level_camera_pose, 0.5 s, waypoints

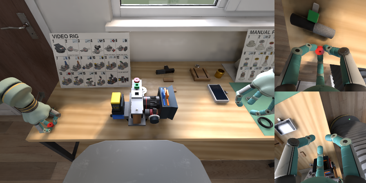R 401 377 261, 0 100 0, -76 0 -65, 33, tips 0 -25 147, 22 12 147, -21 12 146. L -409 553 274, 0 100 0, 76 0 65, 19, tips 0 16 146, 16 -9 146, -16 -9 146. Base. Head -1 49. Camera 567, 0 76 66, 100 0 0
R600594315500600500424500435033t500500500i500500500m500500500 L398638318500600500576500565019t500500500i500500500m500500500 B500500500 E500500

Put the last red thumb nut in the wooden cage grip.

L398627318500600500576500565005t500487494i482510490m518510490
